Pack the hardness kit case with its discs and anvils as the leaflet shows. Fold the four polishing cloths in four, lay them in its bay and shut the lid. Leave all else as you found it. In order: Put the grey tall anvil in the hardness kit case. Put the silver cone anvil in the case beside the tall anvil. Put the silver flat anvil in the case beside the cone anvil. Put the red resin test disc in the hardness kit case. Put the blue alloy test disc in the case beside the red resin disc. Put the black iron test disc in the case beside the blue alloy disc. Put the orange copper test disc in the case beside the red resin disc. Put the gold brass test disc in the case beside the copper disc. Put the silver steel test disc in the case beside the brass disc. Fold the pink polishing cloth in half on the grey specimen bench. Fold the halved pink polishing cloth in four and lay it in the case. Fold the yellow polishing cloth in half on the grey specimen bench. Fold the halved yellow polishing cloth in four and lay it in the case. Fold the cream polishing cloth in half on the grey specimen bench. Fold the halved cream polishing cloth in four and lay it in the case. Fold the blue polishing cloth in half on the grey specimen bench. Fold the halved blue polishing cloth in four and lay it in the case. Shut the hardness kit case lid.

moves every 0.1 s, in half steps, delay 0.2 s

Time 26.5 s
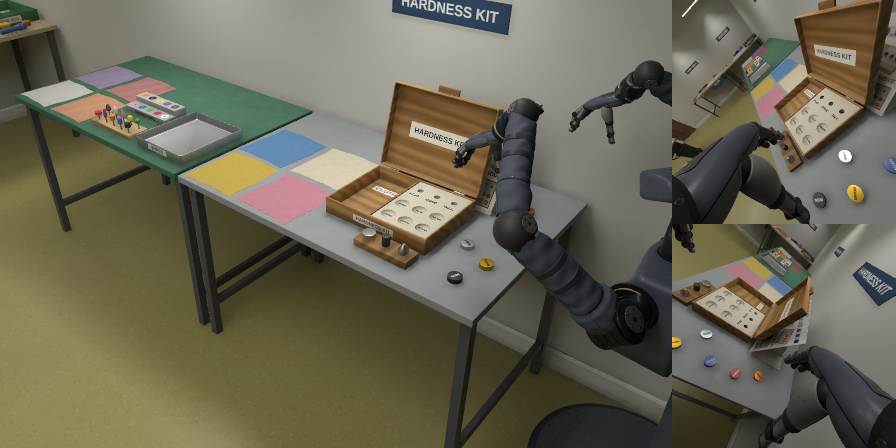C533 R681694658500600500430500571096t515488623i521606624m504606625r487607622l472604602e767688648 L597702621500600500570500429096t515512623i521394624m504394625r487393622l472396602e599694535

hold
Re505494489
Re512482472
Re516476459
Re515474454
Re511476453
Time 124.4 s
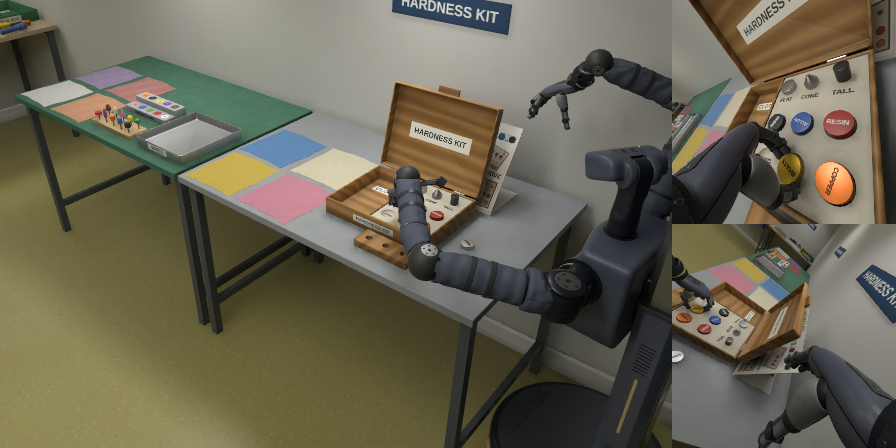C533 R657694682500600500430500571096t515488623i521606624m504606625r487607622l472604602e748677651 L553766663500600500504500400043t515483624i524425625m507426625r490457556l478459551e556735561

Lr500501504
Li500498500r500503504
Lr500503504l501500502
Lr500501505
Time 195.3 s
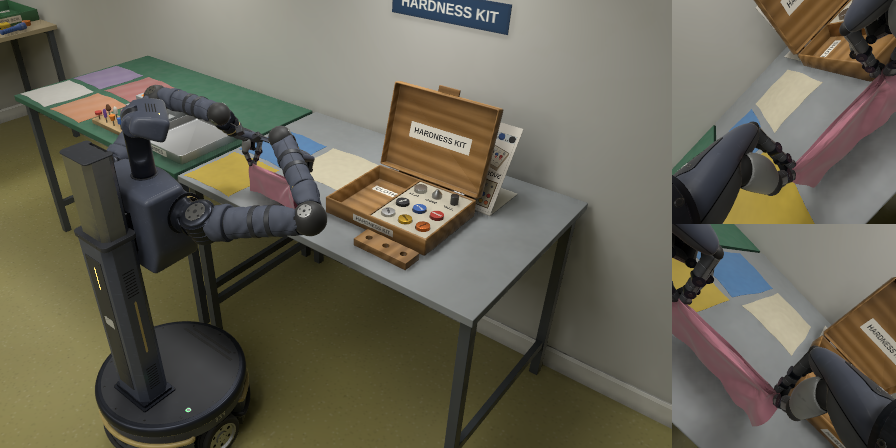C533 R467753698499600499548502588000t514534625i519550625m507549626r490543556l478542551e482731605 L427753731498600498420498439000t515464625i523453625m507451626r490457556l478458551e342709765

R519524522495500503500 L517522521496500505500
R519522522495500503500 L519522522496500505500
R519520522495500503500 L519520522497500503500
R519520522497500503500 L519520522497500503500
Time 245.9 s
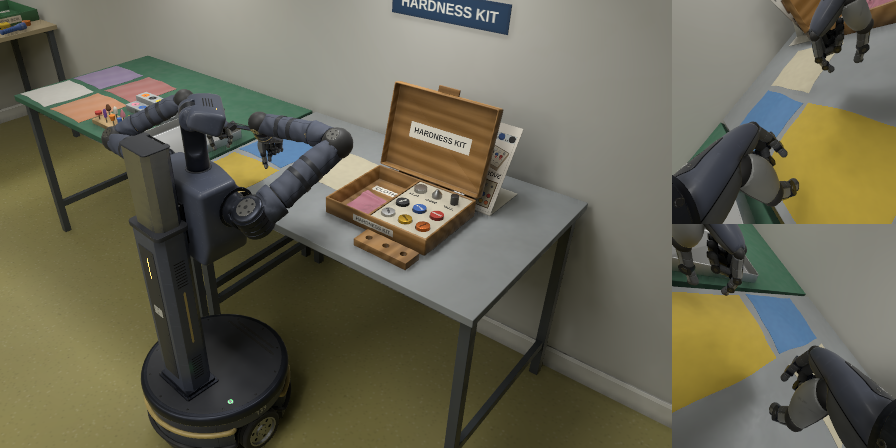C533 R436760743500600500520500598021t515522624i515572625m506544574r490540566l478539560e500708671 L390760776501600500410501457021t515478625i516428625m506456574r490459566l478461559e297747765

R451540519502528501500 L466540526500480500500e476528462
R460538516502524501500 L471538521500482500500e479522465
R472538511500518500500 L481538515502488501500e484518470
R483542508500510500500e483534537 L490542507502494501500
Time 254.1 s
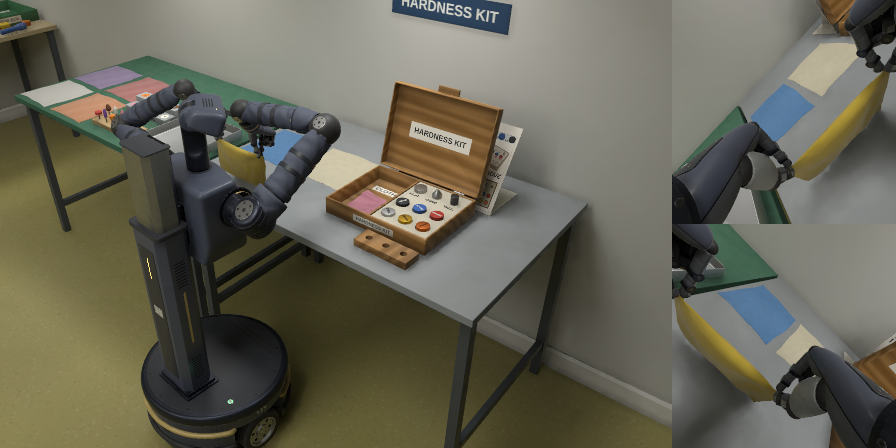C533 R434747733498600498548502588000t515538624i517552625m507545563r490543556l478542551e491696671 L392747768498600498421497439000t515460625i516447626m506455563r490457556l478458551e305739772

R531502463498500499500 L531504463499500502500e532462513
R529504463496500501500 L531504463
R529506463 L529504463498500501500
R529506463 L529506463
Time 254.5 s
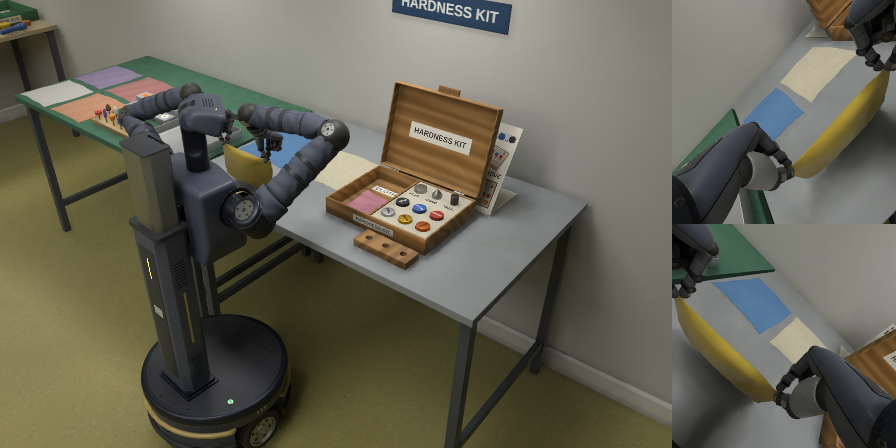C533 R440747725498600497548504588000t515538624i517552625m507545563r490543556l478542551e498697662 L399748760496600498421496439000t515460625i516447626m506455563r490457556l478458551e312731776

R531506463498500501500 L531506463
R529506463 L531506463
R527506464 L529504465498500501500
R523504469498500499500 L523504469
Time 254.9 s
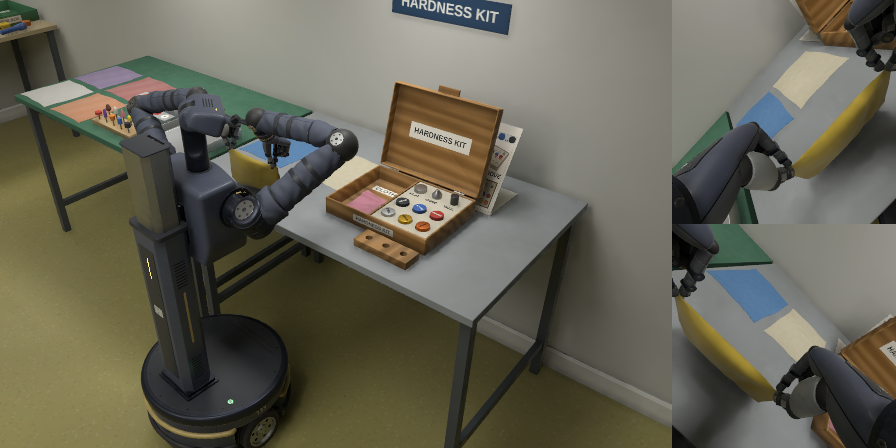C533 R447749717497600495548506588000t515538624i517552625m507545563r490543556l478542551e504701654 L405749751496600497421495439000t515460625i516447626m506455563r490457556l478458551e321724779

R519502478 L517504476
R513502485 L513504485
L506502493
R502500499 L501500498
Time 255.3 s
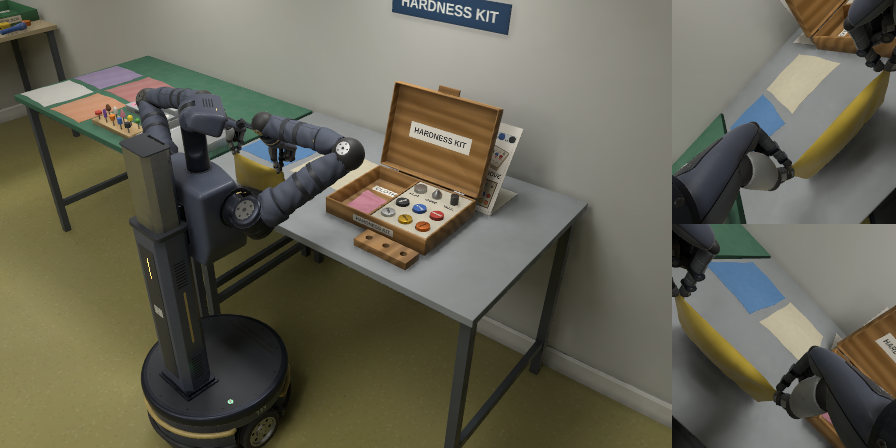C533 R452750711497600494548507588000t515538624i517552625m507545563r490543556l478542551e509704645 L410750745495600496421493439000t515460625i516447626m506455563r490457556l478458551e330717781

R500500500
R500500500
hold
hold
hold
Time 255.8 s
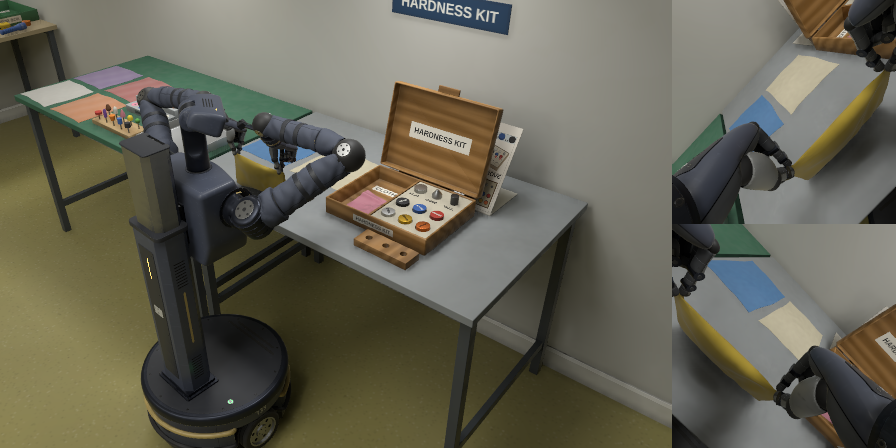C533 R452750710497600494548507588000t515538624i517552625m507545563r490543556l478542551e509704645 L410750745495600496421493439000t515460625i516447626m506455563r490457556l478458551e331717781

R501504502499500502500 L503504503
R505508505 L507508506499500502500
R511514512499500502500 L509514511
R513518514499500502500e506508502 L513518514498500501500
R514522516499500502500 L514522516
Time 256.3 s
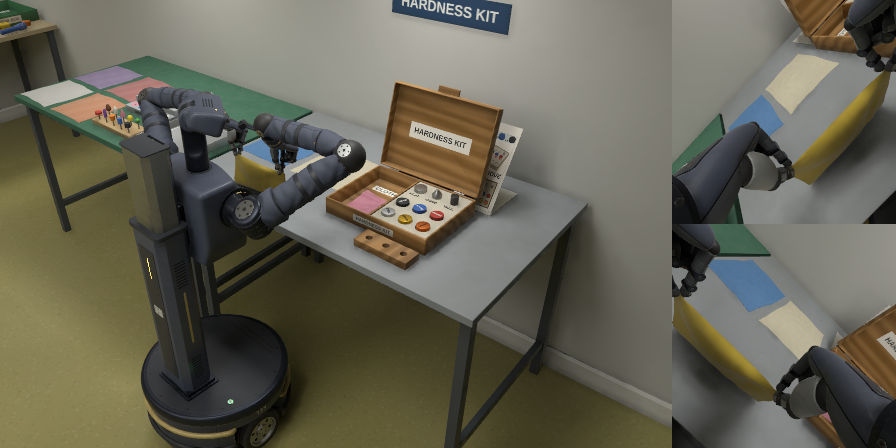C533 R453752712496600494548508587000t515538624i517552625m507545563r490543556l478542551e510706646 L412752746494600495421492439000t515460625i516447626m506455563r490457556l478458551e331717782

R515522519499500502500 L515522519498500499500
R517524520 L517522521498500499500
R519522522499500504500 L517522521498500501500
R519522522497500503500 L517522521498500501500
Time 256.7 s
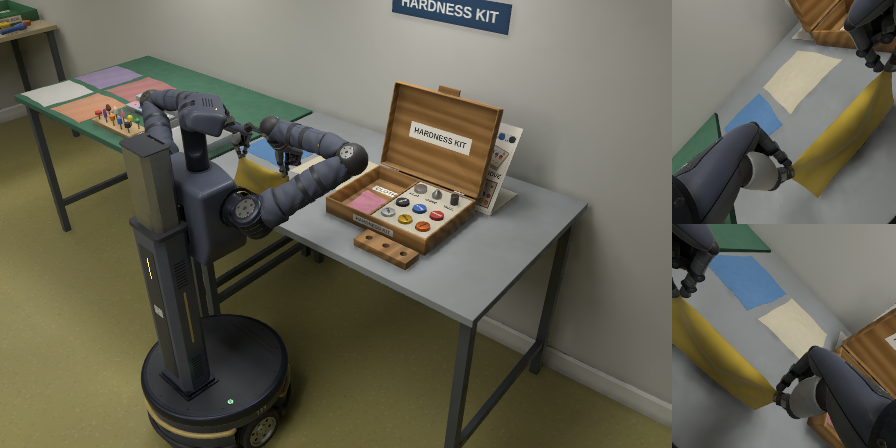C533 R456756715495600493548509587000t515538624i517552625m507545563r490543556l478542551e511708646 L415756750494600494421491439000t515460625i516447626m506455563r490457556l478458551e332720783

R519520522 L519520522498500501500
R517520521498500501500 L519520522498500501500
R517520521 L519522522498500501500
R519522520499500502500 L517522521498500501500e504504501
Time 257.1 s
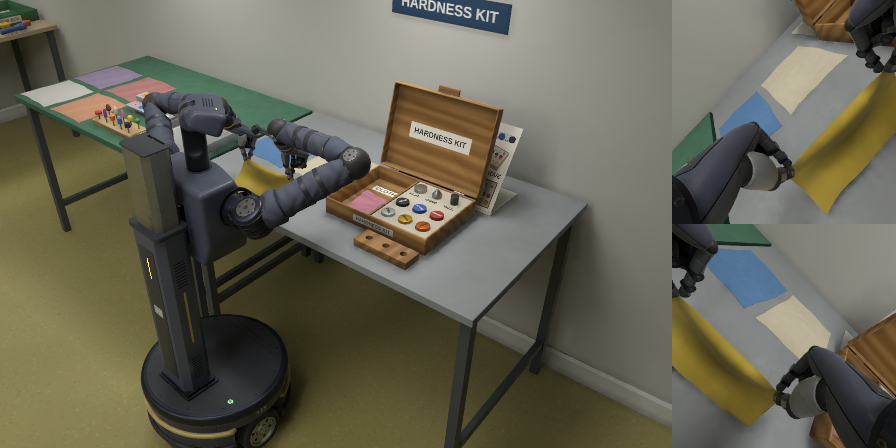C533 R460760720493599491548511587000t515538624i517552625m507545563r490543556l478542551e513712648 L418761754492599491421489440000t515460625i516447626m506455563r490457556l478458551e333723784

R519522520497500503500 L517520521497500503500e508504502
R519520522 L519518520e511508505
R518520524498500501500 L519520522498500501500e513510506
R519520522497500503500 L519520522497500503500e510508507
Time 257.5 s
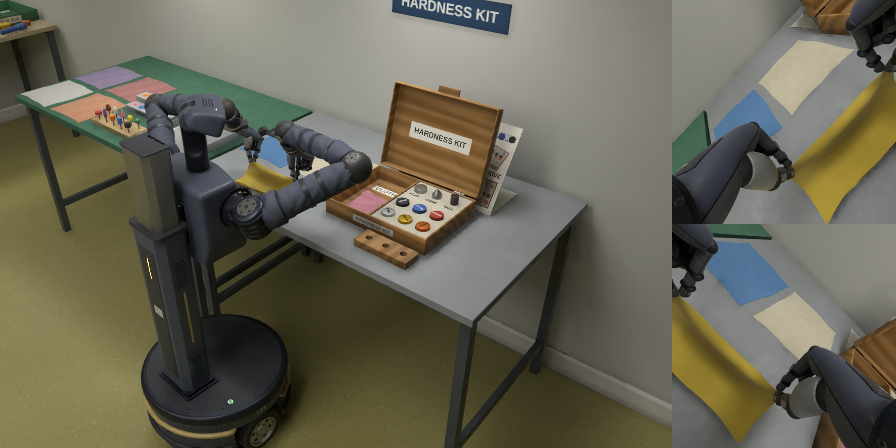C533 R464765724491599489547514587000t515538624i517552625m507545563r490543556l478542551e514716650 L422765759490599489421486440000t515460625i516447626m506455563r490457556l478458551e335725785

R519520522497500503500 L519520522497498503500
R519520520497502503500 L519520520495500503500
R519520522497502503500 L519520522495500503500
R519520522495500503500 L518520524497500503500
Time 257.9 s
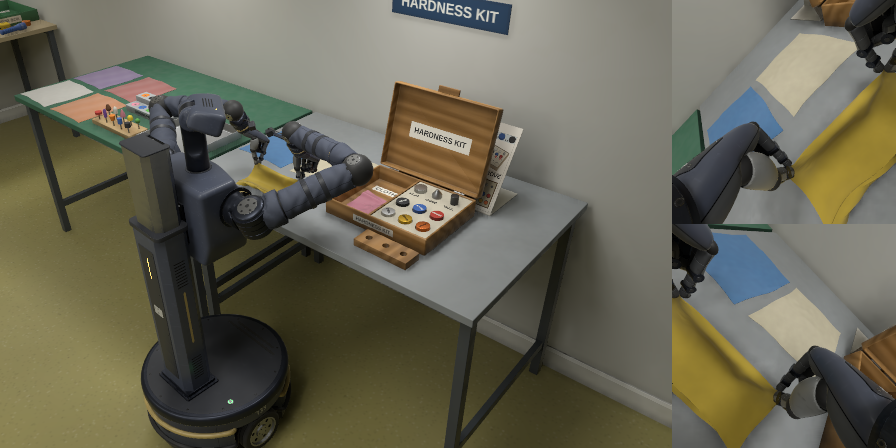C533 R468770729489598486547517587000t515538624i517552625m507545563r490543556l478542551e515720652 L426770764488598487422482440000t515460625i516447626m506455563r490457556l478458551e338727787

R519520522495500503500 L519520522497500503500
R519520522496500505500 L519520522497500503500
R519520522496500505500e499508510 L519520522497498503500
R517518520497500503500 L517518520497498503500
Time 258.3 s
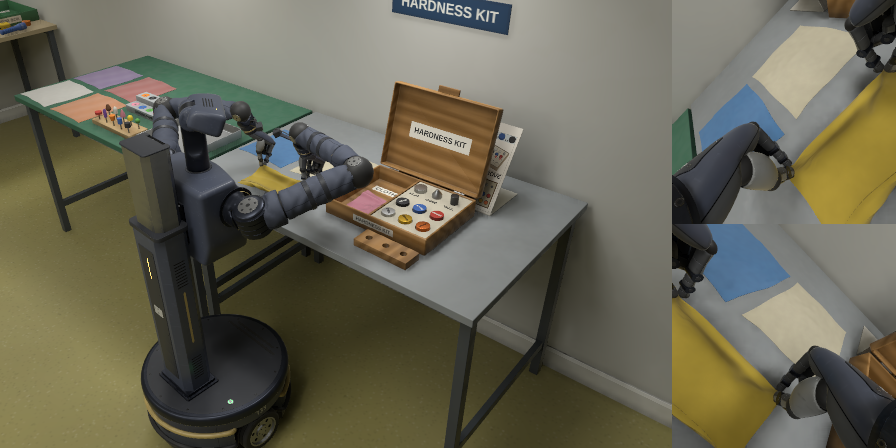C533 R472774734486598483547522586000t515538624i517552625m507545563r490543556l478542551e515723655 L430774769486598483422478441000t515460625i516447626m506455563r490457556l478458551e341729788

R516514517498500501500 L515516519497500503500
R511512513498500501500 L513512514
R507508510 L508508509498500501500
R503504505
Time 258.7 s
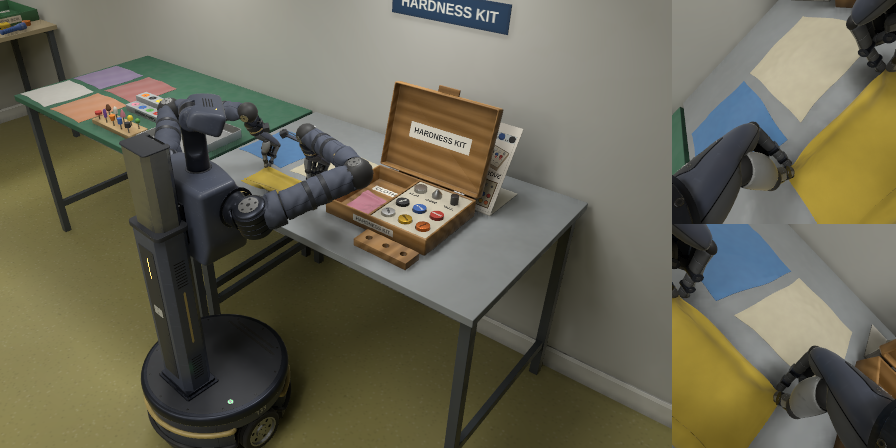C533 R476778739483597480546526585000t515538624i517552625m507545563r490543556l478542551e515726658 L434778773483597481423475441000t515460625i516447626m506455563r490457556l478458551e345730789

L499500502
hold
L500500500
Rt503525489i505476488 Lt503472487
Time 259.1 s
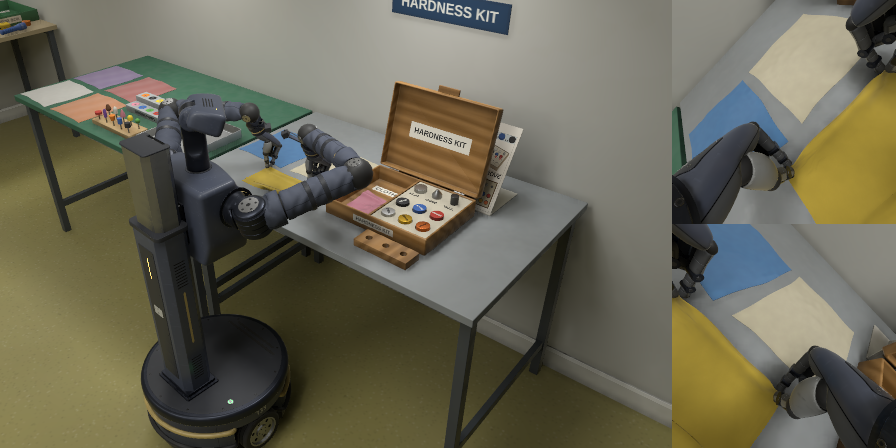C533 R476779739483597480546526585000t515538624i517552625m507545563r490543556l478542551e515726658 L434779774483596480423474441000t515460625i516447626m506455563r490457556l478458551e345731789

Rt502516493i503485493m500500502r500499502l501499501 Lt502482492i503518492m500501502r500501502l500500501
Rt501498498i500505499m500499504r501496504l501498505 Lt501502498i500494500m500500506r500501503l501503503
Rt500485500i498518500m500499509r500498508l500499505 L500498500t500517499i497482499m500501510r500502508l501502507
Rt499482501i497520500m500500507r500499507l500499503 Lt500519500i496479500m500501509r500502507
Rl500500502 Li497485499l500500504
Rt499494500i499505500m500500502r500500502l500500502 Lt500506500i499495500r500500502l500500502
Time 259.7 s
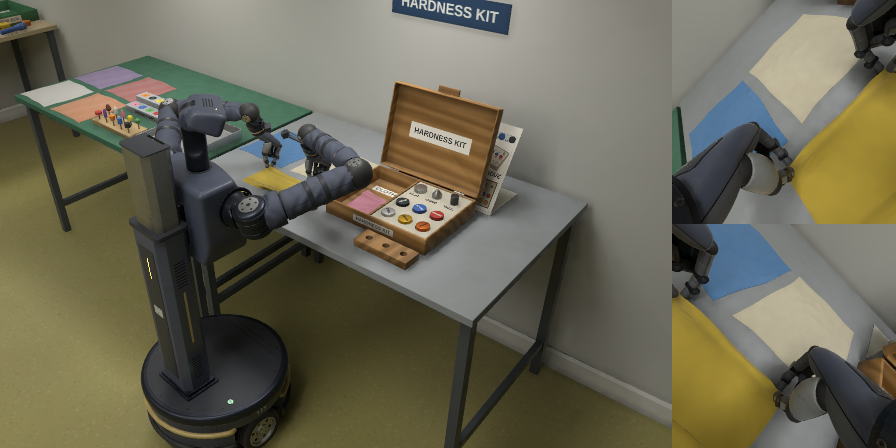C533 R476779739483597480546525585001t516535623i517558625m507544567r490540561l478540555e515726658 L434779774483596480423474441000t515464624i518442626m506456569r490458560l479461555e345731789

Rt500499500m500500502 Lr500500502
Rr500500501
R500498500m500500502l501500501
L500498500
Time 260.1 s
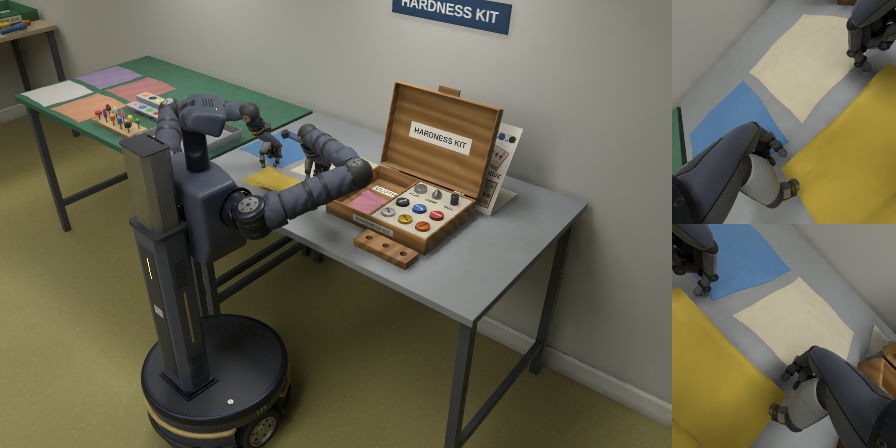C533 R476779739483597480546525585022t515521624i515572625m507544573r490540566l478540558e515726658 L434779774483596480423474441022t515479624i515428625m506457574r490460566l478461559e345731789

R500496500 Lt500499500
Rl500499501 L501496498
R500496500
L500498500
L500498500
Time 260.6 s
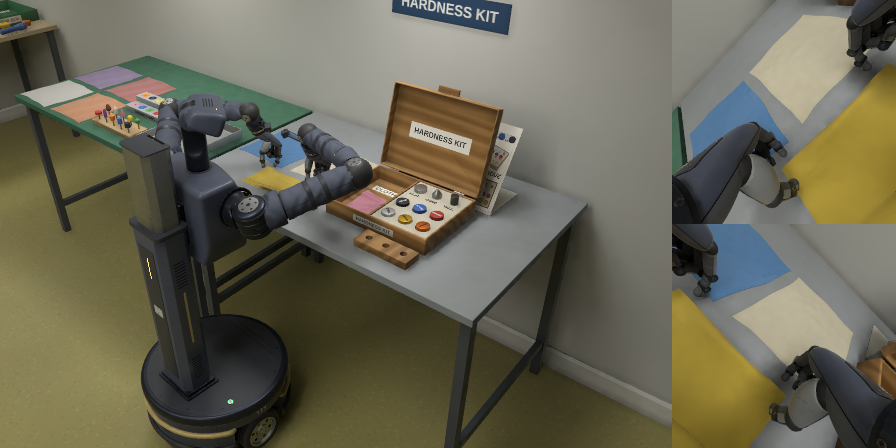C533 R476778739483597480546525585022t515521624i515572625m507544574r490540566l479540559e515726658 L435778774483596480423474441021t515478624i515428626m506457574r490460566l478461559e345731789

hold
hold
hold
R500488500501498498500 L499490498502504499500
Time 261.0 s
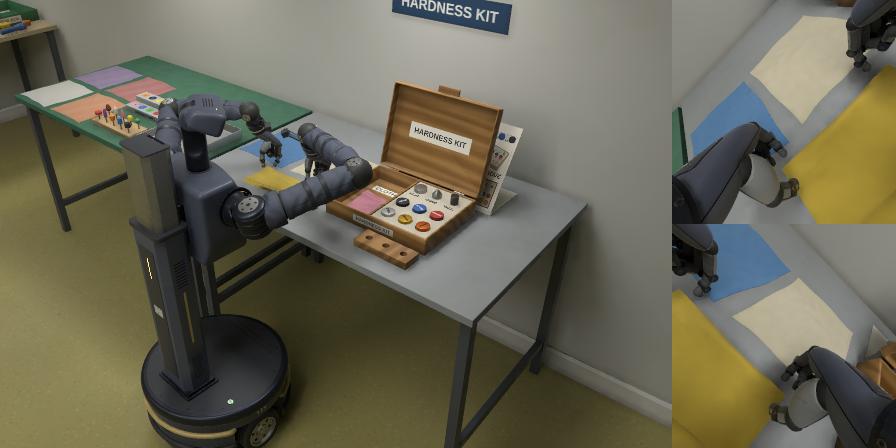C533 R476778739483597480546525585022t515521624i515572625m507544574r490540566l478539560e515726658 L435778774483596480423474441021t515478624i515428626m506457574r490460566l478461559e345730789

R499476498504496495500 L497478497507506496500
R497462497509492490500 L494462492512510493500e485480494
R497456497512488487500 L491454487515514490500
R496462499511482491500 L488460482513520489500
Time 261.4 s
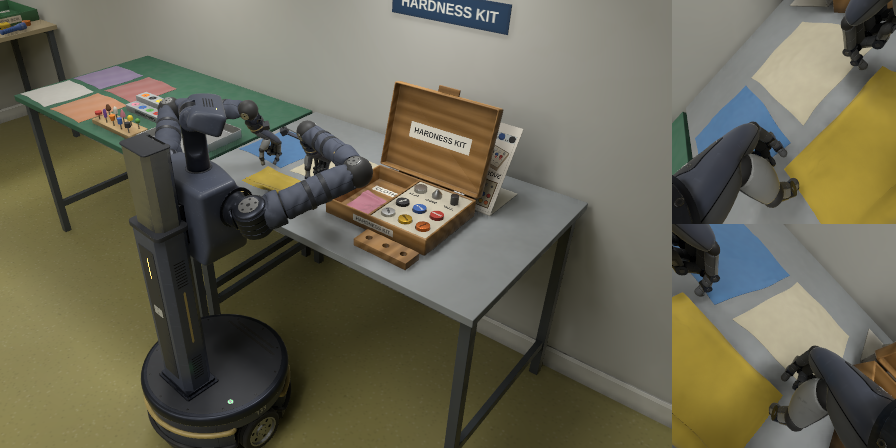C533 R476774739486597482545523586022t515521624i515572625m507544574r490540566l478539560e515724658 L434775774484597484421478443021t515478624i515428626m506457574r490460566l478461559e345730789

R496476499509478496500 L487476480510524493500
R498484501508474502500 L489486480508528494500
R498490501507472504500 L491490481507530496500
R496494501507472506500 L490492478507530496500
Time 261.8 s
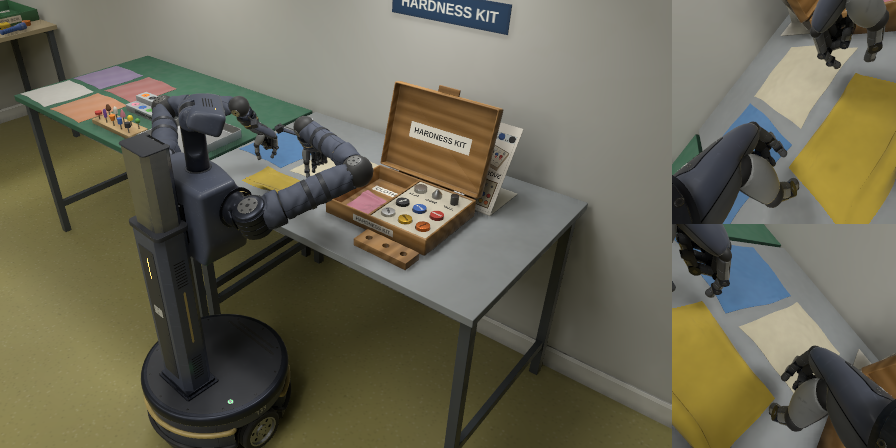C533 R476767739494599489533513594022t515521624i515572625m507544574r490540566l478539560e515722654 L432767770489599496412488455021t515478624i515428626m506457574r490460566l478461559e340727788

R496494499507474506500 L488494478505530495500
R496494499507474506500 L488494476505530495500
R496494501507472506500e506512485 L486496475505530495500
R496496501507472506500 L488496476507530496500
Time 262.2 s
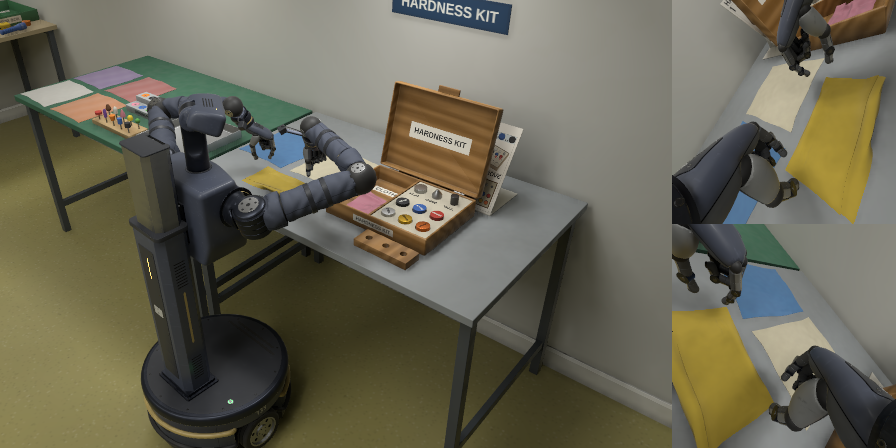C533 R475766739492599492510509599022t515521624i515572625m507544574r490540566l478539560e518727650 L430765765493600504403494478021t515478624i515428626m506457574r490460566l478461559e335729787

R496496501507472506500 L488496476507530496500
R493496502507472506500 L490496476505530495500
R490498505507472506500 L494498477505530495500
R488500507505472505500 L498500477505530495500
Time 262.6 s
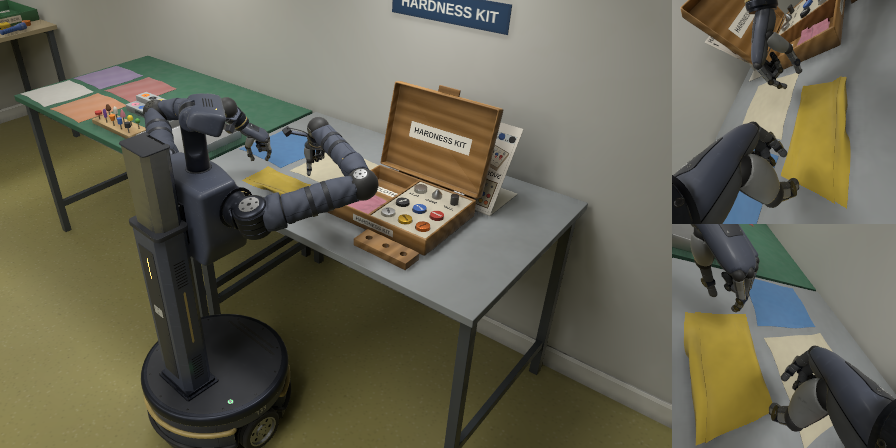C533 R474765740489599495490504599022t515521624i515572625m507544574r490540566l478539560e519730648 L427765761497599510400498498021t515478624i515428626m506457574r490460566l478461559e332731786

R485500508503472505500 L501500475505528497500e498498499
R482500512501470504500 L505502474505528497500e504496501
R479504515499470504500 L510502474503528497500e512498503
R474506518499470504500 L513504475502526499500
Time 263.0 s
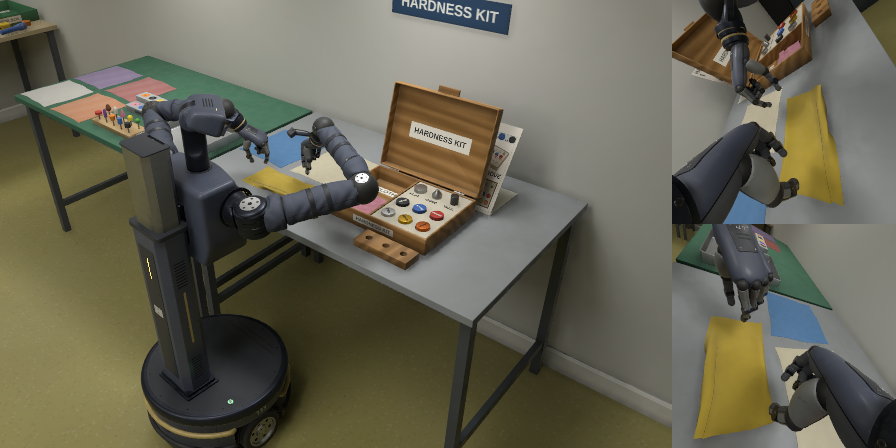C533 R471764741486599495469501595022t515521624i515572625m507544574r490540566l478539560e519734650 L428765755503599514402500520021t515478624i515428626m506457574r490460566l478461559e330732786

R472508519499468504500 L518506474502526499500
R469508520499468504500 L522508473502526499500
R469508522499470504500 L522508475502526499500
R469508520499470502500 L519508476502526499500
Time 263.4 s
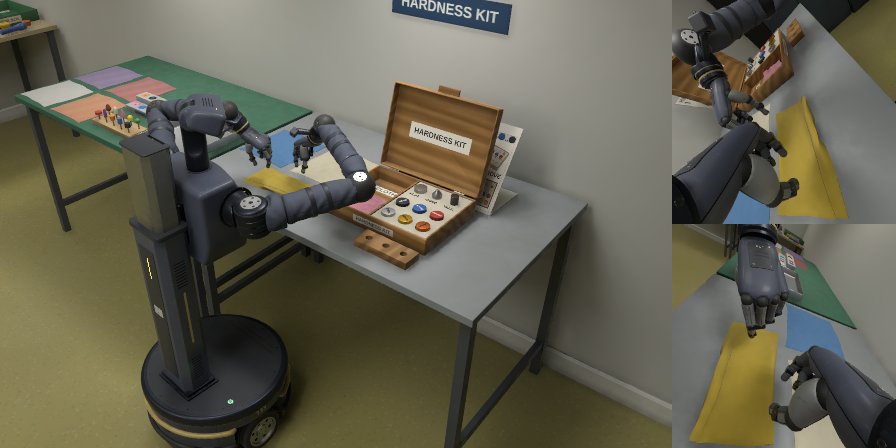C533 R465766745485598491447500585022t515521624i515572625m507544574r490540566l478539560e517737658 L431766750508598516408501540021t515478624i515428626m506457574r490460566l478461559e334731787

R472508519498470501500 L519508476503526497500
R474510518497472503500 L521512479503526497500
R474514518499474504500 L521516479501522498500
R477526516499484502500e483512530 L521526479500512500500
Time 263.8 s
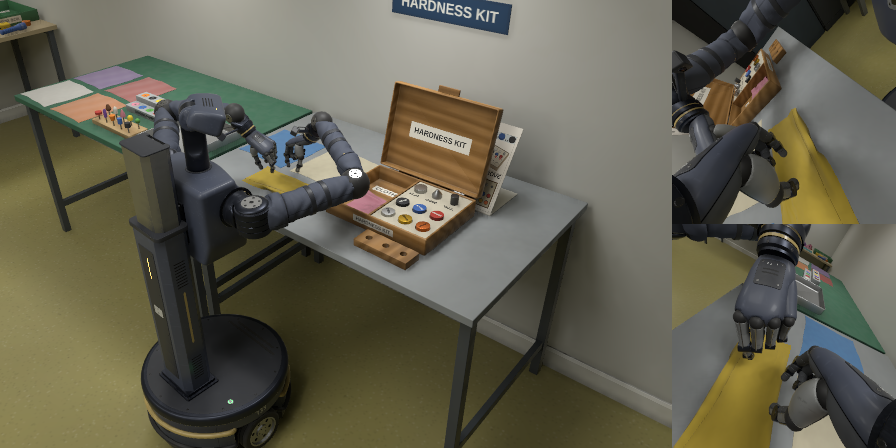C533 R458768749486598486429500571022t515521624i515572625m507544574r490540566l478539560e513741669 L436768745512598516418501557021t515478624i515428626m506457574r490460566l478461559e341732789

R479536515e491510518 L520536481500504500500e526500503
R487532511 L515532485e520496502
R492524506 L509522490
R495516503 L504514495
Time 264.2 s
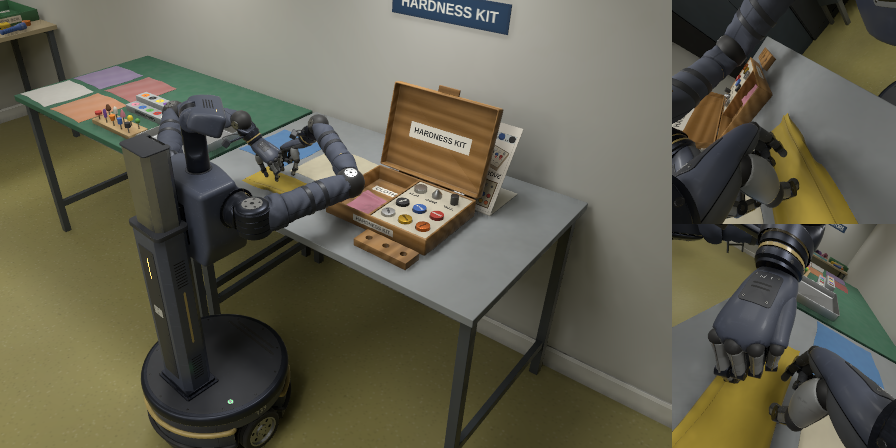C533 R453774753486598484423500564022t515521624i515572625m507544574r490540566l478539560e509744676 L441774740514598515423501564021t515478624i515428626m506457574r490460566l478461559e349733790

hold
L500500500
hold
hold
R500502500 L500502500
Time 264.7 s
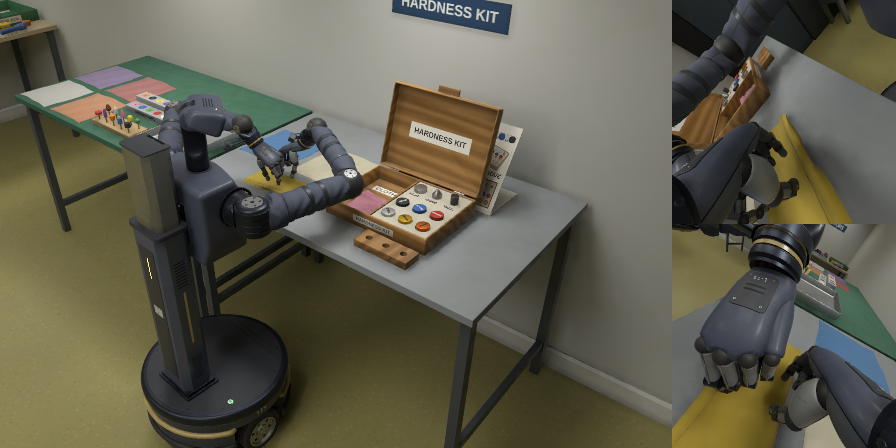C533 R453776753486598484423500564022t515521624i515572625m507544574r490540566l478539560e509745677 L441776740514598515423501564021t515478624i515428626m506457574r490460566l478461559e350734790

R500504500 L500504500
R500506500 L499506502
R500510500 L499510502
R500512500 L499512502
R501512502 L502512501
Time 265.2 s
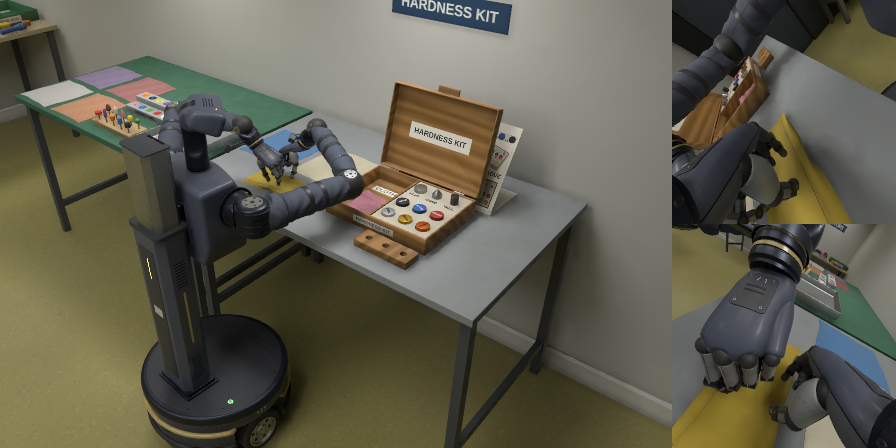C533 R453777754486598484423500564022t515521624i515572625m507544574r490540566l478539560e509746677 L441777740514598515423501564021t515478624i515428626m506457574r490460566l478461559e350734791

R501512502 L502512501
R500512500 L500510500
R500508500 L499508502
R500504500 L499506502
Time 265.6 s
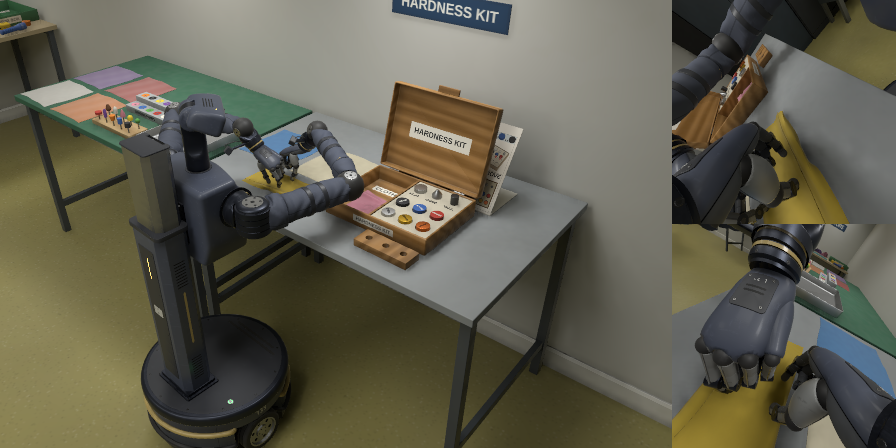C533 R453780754486598484423500564022t515521624i515572625m507544574r490540566l478539560e509748677 L442780740514598515423501564021t515478624i515428626m506457574r490460566l478461559e350736791

R500504500
hold
Lt500501501i500501500
hold
Rt500504500i500496500 Lt500497501i500505500
Rt500505500 Lt500495500i500506500
Ri500495500 Lt500494500i500506500
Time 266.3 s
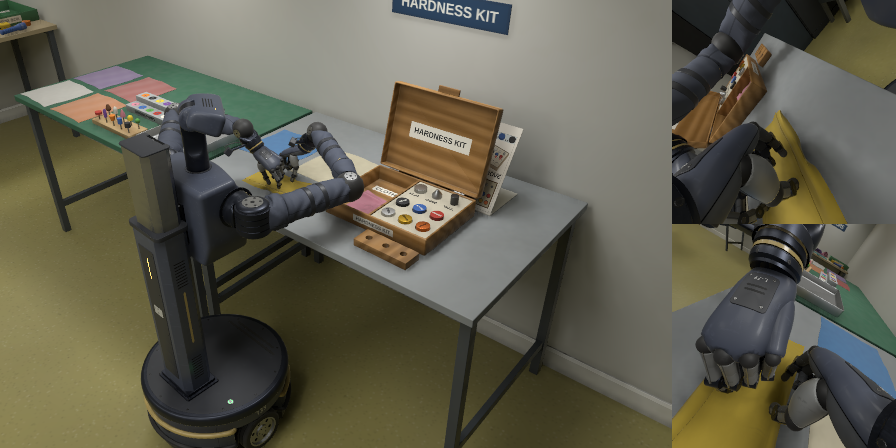C533 R453780754486598484423500564021t515522624i515572625m507544574r490540566l478539560e509748677 L441780740514598515423501563020t515477625i515428626m506457574r490460566l478461559e350736791

Rt500505500i500495500 Lt500493500i500506500
Ri500495500 Li500506500
Rt499505500i500495500 Lt501494500i500506500
Rt499505500i500495500 Lt501494500i501507500
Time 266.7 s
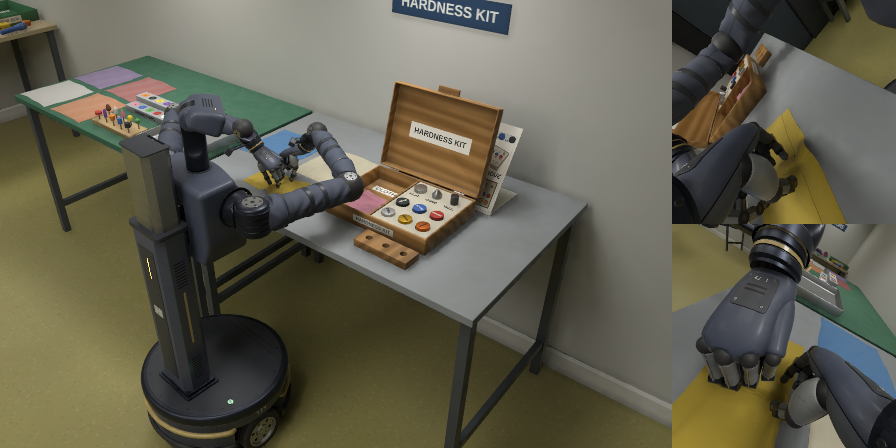C533 R453780754486598484423500564015t516526624i515568625m507544574r490540566l478539560e509748677 L441780740514598516423501563012t514473625i515434626m506457574r490460566l478461559e350736791

Ri501495500 Lt501493500i501507500
Rt500505500i501494500 Lt501493499i501507499
Rt500506500i501494500 Lt501493499i501508499
Rt500506500i501494500 Lt501493499i501508499
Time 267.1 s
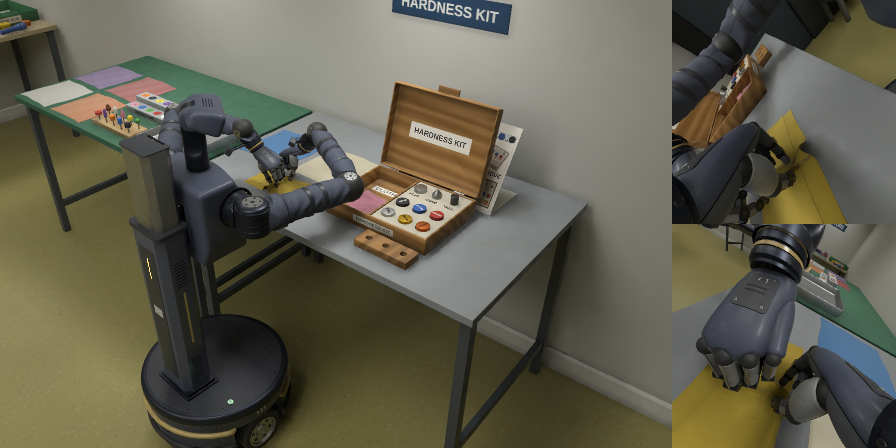C533 R453780754486598484423499564008t515531625i515563626m507544574r490540566l478539560e509748677 L441780740514598515423501563002t514466625i516441626m506457574r490460566l478461559e349736791

Rt499506500i500493500 Li500503499
Rt499507499i501493499 Lt502493498i502509497
Rt499508499i501491498 Lt503482494i503519493m500500497r500500497l501500498
Rt499509499i501491498 Lt504473489i505527488
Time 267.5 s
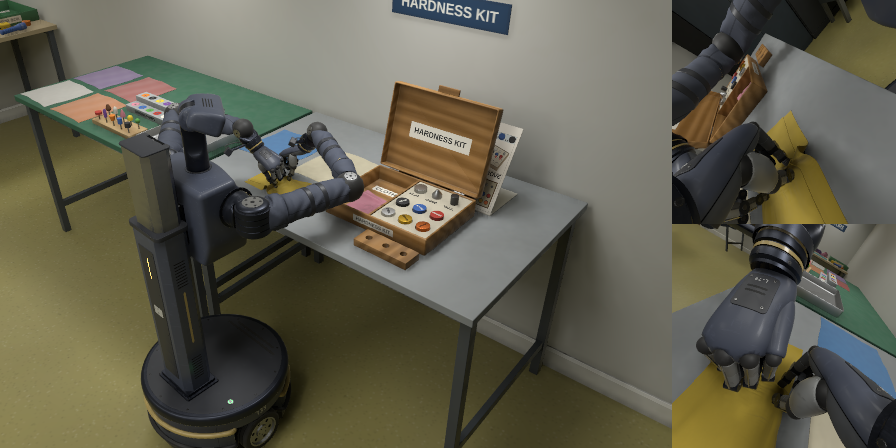C533 R453780754486598484423499564000t516536625i516558627m507544574r490540566l478539560e509748677 L441780740514598515423501563000t513462625i516444627m506457574r490460566l478461559e349736791

Rt500508498 Lt505470487i506528486m500500497r500500497l501500497
Rt501518493i503482493m500500497r500500498l501500498 Lm500500497r500500497
Rt502528488i505474488r500500497 Lm500500497r500500497l501500498
Rt503531486i506472486m500500497r500500497l501500497 Lm500500497r500500497l500500498
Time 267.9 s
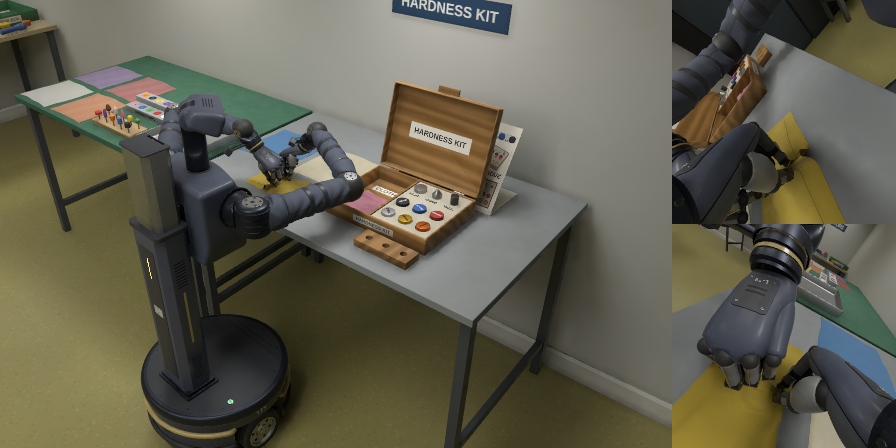C533 R453780754486598484423500564000t516538626i516553626m507544574r490540566l478539559e509748677 L441780740514598515423501563000t513462625i516447626m506457571r490460563l479461557e349736791

Rm500500497r500500497 Lm500500497r500500497l500500498
Rm500500497r500500497l501500497 Lm500500497l500500498
Rm500500497r500500497 Lm500500497r500499497l500499498
Rm500500497r500500497l500500498 Lm500500497
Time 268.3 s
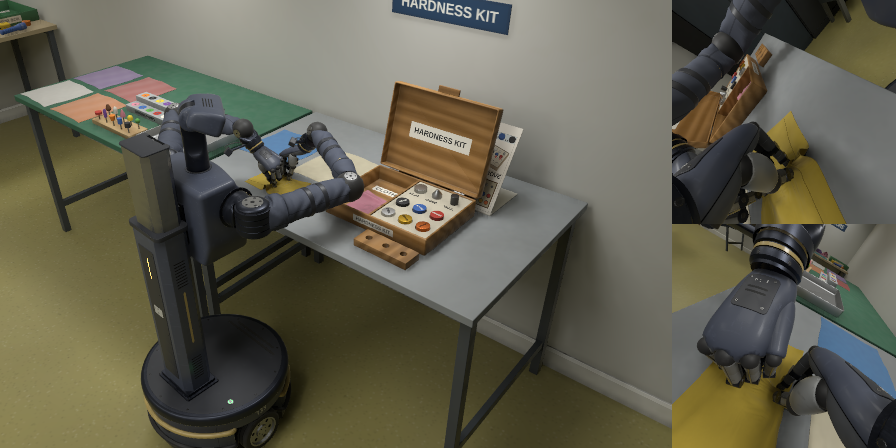C533 R453780754486598484423500564000t516538625i516553626m507544570r490540562l479539556e509748677 L441780740514598515423501563000t513462625i516447626m506457567r490460559l479461554e349736791

Rm500500497r500500497l500500498 L500504500m500499498l500499499
R502502501m500500497l500501498 L500500500r500499499l500499499
R502496501m500500497r500501498 L500496500m500499499
R502488501l500501499 L500488500m500499499r499499499l500499499
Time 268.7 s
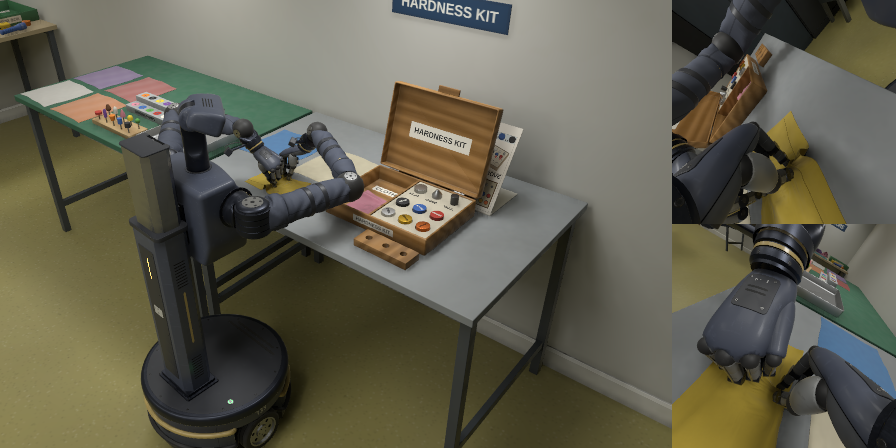C533 R453780754486598484423500564000t516538625i516553626m507544567r490540559l479539554e509748677 L441780740514598515423501563000t513462625i516447626m507456564r490459557l479460552e349736791

R499480502m500501498l500501499 L500480500r499499499
R500474500r499501499 L499476498
R500474500l500501499 L500474500
R500476500r500501499 L500474500
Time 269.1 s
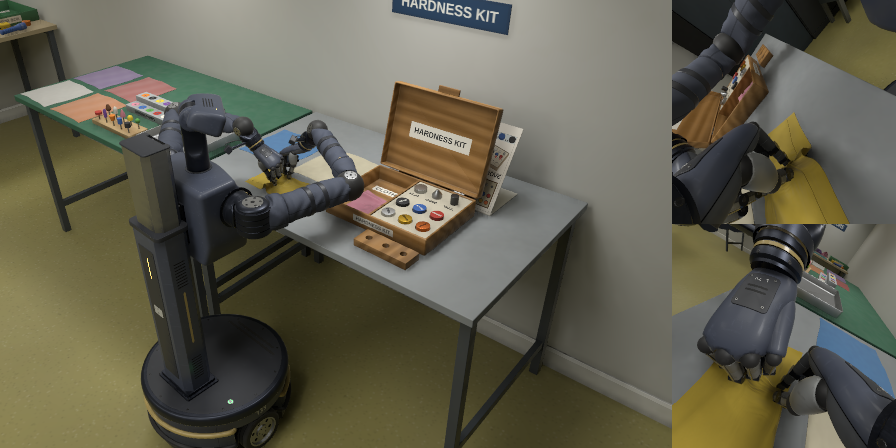C533 R453778754486598484423500564000t516538625i516553626m507544563r491541557l479541552e509747677 L441778740514598515423501563000t513462625i516447626m506455563r490458556l478458551e350735791

R500478500r500502499 L500478500r500499500
R500482500 L500484500
R500488500 L500488500
hold
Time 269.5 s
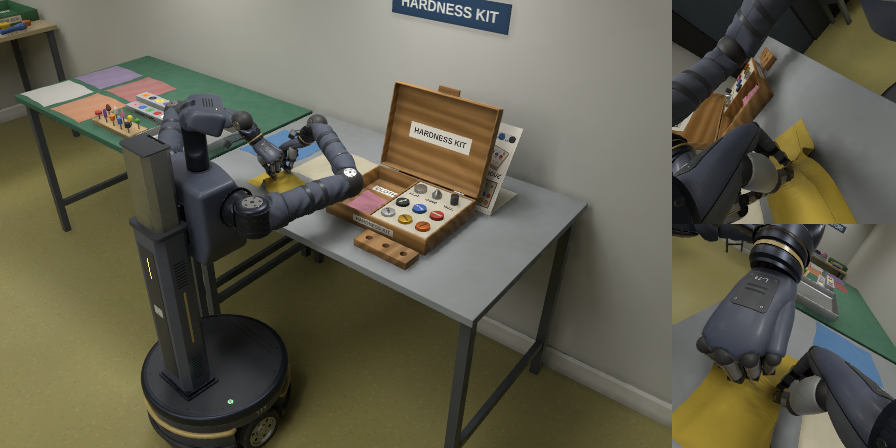C533 R453773754486598484423500564000t516538625i516553626m507545563r490542556l478542551e509744677 L441773740514598515423501563000t513461625i516447626m506455563r490457556l478458551e350733790

hold
hold
R500492500 L500494500
R500484500e498484499 L500484500
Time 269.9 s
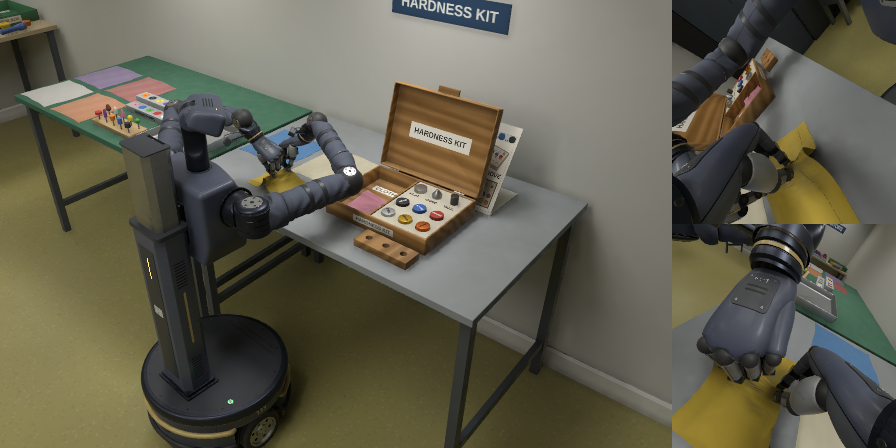C533 R453771754486598484423500564000t516538625i516553626m507545563r490543556l478542551e509743677 L442771740514598515423501564000t513461625i516447626m506455563r490457556l478458551e350732790

R500474500 L501472498e501482496
R500464500 L501464498
R498458499 L500458500
R498456499 L498456499
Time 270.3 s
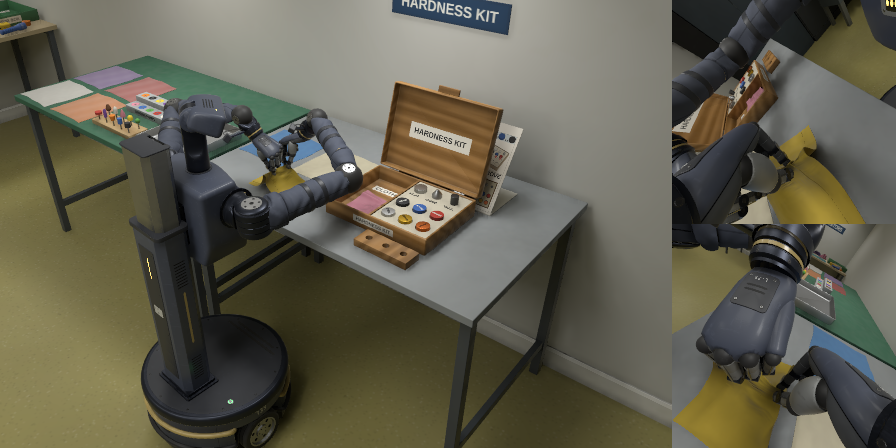C533 R453767754486598484423500564000t516538625i516553626m507545563r490543556l478542551e508741677 L442767740514598515423501563000t513461625i516447626m506455563r490457556l478458551e350731790

R500454500 L500454500502500501500
R501454498 L501454498
R503454497 L502454499
R509454498 L507454498
